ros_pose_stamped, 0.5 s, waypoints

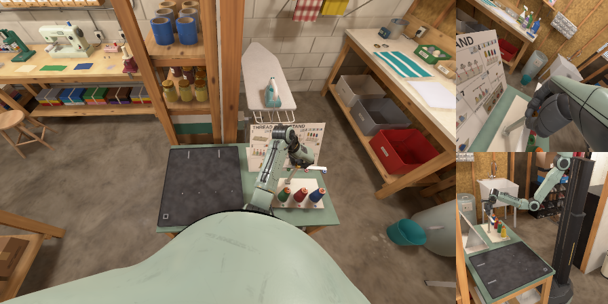R 637 -224 1047, 2 -1 -100, 11 -99 1, 7, tips 17 43 147, 28 53 142, 10 86 152, -13 52 68. Base. Head 12 54. Camera 105 17 1805, 57 12 -81, 20 -98 0
pose: {position: {x: 0.6367, y: -0.2238, z: 1.0475}, orientation: {x: 0.999, y: 0.053, z: 0.010, w: 0.005}}
gripper: {position: 0.0072}
thumb: {thumb_x: 0.0169, thumb_y: 0.0433, thumb_z: 0.1470}
index: {index_x: 0.0275, index_y: 0.0533, index_z: 0.1417}
middle: {middle_x: 0.0099, middle_y: 0.0858, middle_z: 0.1517}
ring: {ring_x: -0.0134, ring_y: 0.0522, ring_z: 0.0676}
base: {forward: 0.0000, left: 0.0000, turn_left: 0.000}
head: {pan: 0.201, tilt: 0.949}

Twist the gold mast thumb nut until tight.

pose: {position: {x: 0.6278, y: -0.2274, z: 1.0586}, orientation: {x: 0.999, y: 0.049, z: 0.002, w: 0.002}}
gripper: {position: 0.0190}
thumb: {thumb_x: 0.0179, thumb_y: 0.0359, thumb_z: 0.1474}
index: {index_x: 0.0284, index_y: 0.0649, index_z: 0.1447}
middle: {middle_x: 0.0093, middle_y: 0.0919, middle_z: 0.1510}
ring: {ring_x: -0.0134, ring_y: 0.0512, ring_z: 0.0696}
base: {forward: -0.0001, left: 0.0000, turn_left: 0.000}
